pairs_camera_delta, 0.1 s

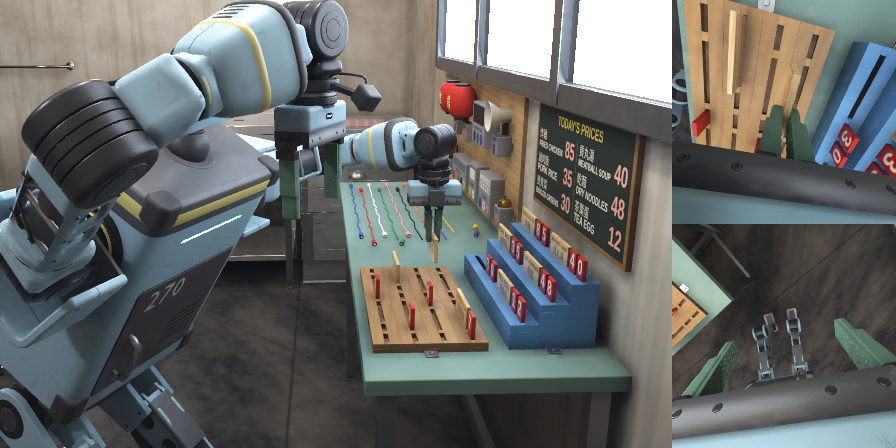R -30 -33 891, 1 96 27, -41 25 -88, 110. L 213 26 1525, 1 96 27, 100 -2 2, 7. Base. Camera 541, -1 -96 -27

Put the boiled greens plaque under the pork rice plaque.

R: position x=+1 y=+0 z=+0 | L: position x=+46 y=-6 z=+18 rotation rx=+0.1 ry=+0.0 rz=+0.1 grip=-7 | base forward=+0 left=+0 turn_left=+0.0
